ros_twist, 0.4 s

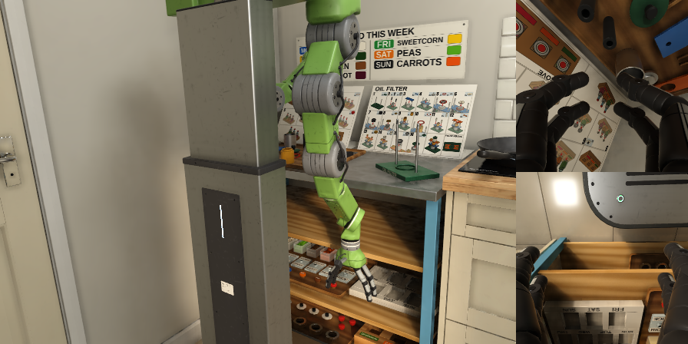R 211 -181 514, 0 0 -100, 0 100 0, 126, tips 18 -74 147, 18 74 147, -18 74 147, -18 -74 147. L 631 246 1024, 27 32 -91, -77 64 0, 28, tips 18 22 147, 18 -22 147, -18 -22 147, -18 22 147. Base. Camera -904 -747 1247, 74 62 -25, 63 -77 -6

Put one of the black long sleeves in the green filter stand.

right_twist: {linear: {x: 0.000, y: 0.000, z: 0.000}, angular: {x: 0.00, y: 0.00, z: 0.00}}
right_gripper: {position: 0.126}
right_thumb: {thumb_x: 0.000, thumb_y: 0.000, thumb_z: 0.000}
right_index: {index_x: 0.000, index_y: 0.000, index_z: 0.000}
right_middle: {middle_x: 0.000, middle_y: 0.000, middle_z: 0.000}
right_ring: {ring_x: 0.000, ring_y: 0.000, ring_z: 0.000}
left_twist: {linear: {x: -0.006, y: 0.012, z: -0.074}, angular: {x: 0.00, y: 0.00, z: -0.02}}
left_gripper: {position: 0.028}
left_thumb: {thumb_x: 0.000, thumb_y: 0.000, thumb_z: 0.000}
left_index: {index_x: 0.000, index_y: 0.000, index_z: 0.000}
left_middle: {middle_x: 0.000, middle_y: 0.000, middle_z: 0.000}
left_ring: {ring_x: 0.000, ring_y: 0.000, ring_z: 0.000}
cmd_vel: {linear: {x: 0.000, y: 0.000}, angular: {z: 0.000}}
